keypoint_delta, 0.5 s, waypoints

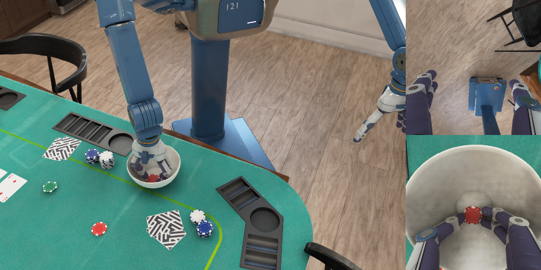R -137 842 695, -1 100 0, 98 1 -21, 28, tips 0 -23 145, 12 23 147, -12 20 145. L 500 728 762, 0 100 0, -94 0 -33, 126, tips 0 75 145, 12 -74 147, -12 -74 147. Camera 867, 0 70 72, 100 -1 0

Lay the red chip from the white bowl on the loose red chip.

R500506499507499499493499502t500504500i500496500m500498501 L500501499
